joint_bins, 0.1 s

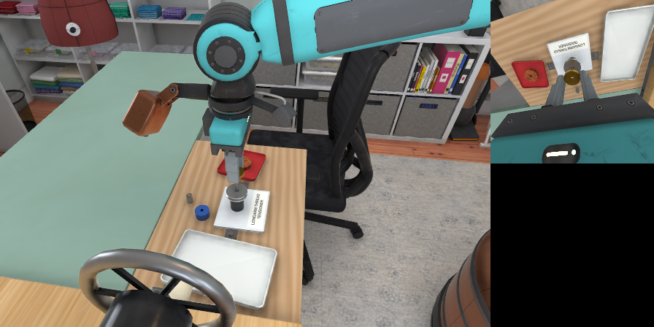R joints -28 28 74 0 78 8, 825 408 859, 0 0 -100, -35 94 0, 29. Camera 587 770 1242, 39 -65 -65, -87 -50 -2

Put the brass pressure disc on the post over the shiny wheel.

128 128 129 128 127 128 0
